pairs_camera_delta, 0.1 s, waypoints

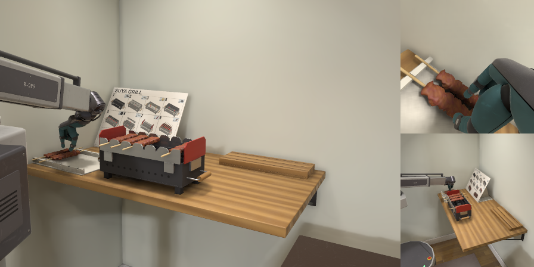R -528 51 1501, -15 95 28, -85 -26 45, 13, tips 15 25 122, 15 70 123, 6 36 87, -9 31 78, -19 32 70. Base. Camera 427, 3 -98 -20

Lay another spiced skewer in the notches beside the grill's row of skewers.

position x=+0 y=+0 z=+0 rotation rx=+0.0 ry=+0.6 rz=+0.2 grip=-1 thumb thumb_x=+0 thumb_y=+0 thumb_z=+0 index index_x=+0 index_y=+0 index_z=+0 middle middle_x=+0 middle_y=+0 middle_z=-1 ring ring_x=-1 ring_y=+0 ring_z=+0 little little_x=+0 little_y=+0 little_z=+0 | base forward=+0 left=+0 turn_left=+0.0
